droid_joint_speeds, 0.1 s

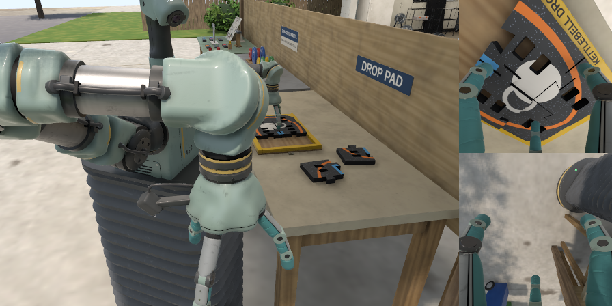R joints -9 124 17 110 -88 102 84, 364 -416 1158, 0 0 -100, 0 100 0, 142, tips 0 -82 147, 71 41 147, -71 41 147. L joints 91 116 -101 79 -118 96 128, 108 747 907, -1 0 -100, -97 -24 1, 140, tips 0 78 147, 68 -39 147, -68 -39 147. Torso joints 377. Base. Camera 494 -722 1498, -34 83 -45, 93 37 -2

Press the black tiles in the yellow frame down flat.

[-0.01, -0.01, 0.00, 0.01, -0.01, -0.01, 0.01, 0.00, 0.000, 0.000, 0.000, 0.000, 0.000, 0.000, 0.000, 0.000, 0.000, -0.18, 0.00, 0.03, -0.02, 0.17, -0.16, -1.06, 0.01, 0.000, 0.000, 0.000, 0.000, 0.000, 0.000, 0.000, 0.000, 0.000, 0.006, 0.000, 0.000, 0.00]
